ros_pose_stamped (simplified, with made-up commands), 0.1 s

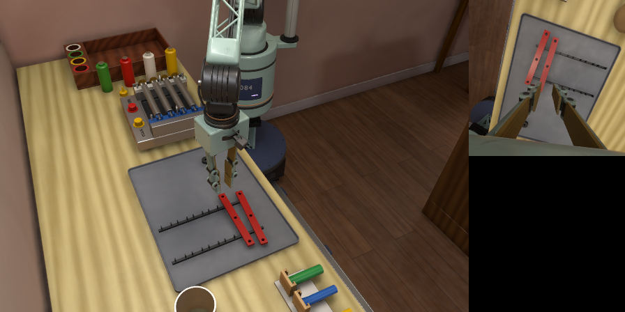R 906 -191 132, -2 -1 -100, 48 -88 0, 32. Base. Camera 1701 -249 980, -73 8 -68, 11 99 0
pose: {position: {x: 0.9057, y: -0.1908, z: 0.1319}, orientation: {x: 0.969, y: 0.249, z: -0.008, w: 0.001}}
gripper: {position: 0.0321}
base: {forward: 0.0000, left: 0.0000, turn_left: 0.000}

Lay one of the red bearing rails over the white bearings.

pose: {position: {x: 0.9390, y: -0.1670, z: 0.1086}, orientation: {x: 0.982, y: 0.190, z: 0.001, w: 0.000}}
base: {forward: 0.0001, left: 0.0001, turn_left: 0.000}
